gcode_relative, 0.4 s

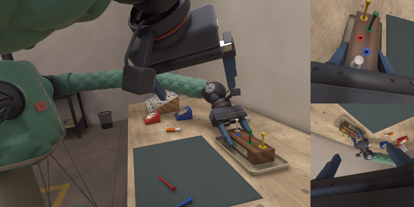R 687 -594 1108, 43 54 -72, -86 50 -14, 110. L 892 -428 881, 0 -80 -60, -100 0 0, 64. Camera 585 -874 1163, 11 96 -25, 98 -15 -13

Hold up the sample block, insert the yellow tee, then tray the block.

T2 G91 G1 X0.2 Y4.1 Z8.1 A-0.2 B0.1 C0.0 S74.0
